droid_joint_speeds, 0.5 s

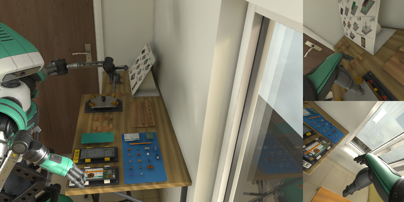R joints -4 46 60 135 72 -109 5, 322 -435 1029, 0 0 -100, 100 0 0, 96, tips 15 -12 123, 21 106 124, 4 106 125, -13 107 122, -28 104 102. L joints 71 68 -54 100 44 -107 93, 519 457 960, 1 0 -100, -26 -97 0, 96, tips 16 11 123, 24 -104 125, 6 -106 125, -10 -40 66, -22 -39 59. Torso joints 220. Base. Camera 507 -1190 1761, 13 87 -48, 99 -13 3

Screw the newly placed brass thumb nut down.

[0.00, 0.00, 0.00, 0.00, 0.00, 0.00, 0.00, 0.00, 0.000, 0.000, 0.000, 0.000, 0.000, 0.000, 0.000, 0.000, 0.000, 0.000, 0.000, 0.000, 0.000, 0.000, 0.000, -0.05, 0.05, 0.01, 0.10, 0.03, -0.01, 0.06, 0.41, -0.001, -0.042, 0.001, 0.000, 0.043, 0.001, 0.000, 0.044, 0.000, 0.000, 0.000, 0.000, 0.000, 0.000, 0.000, 0.000, 0.000, 0.000, 0.000]
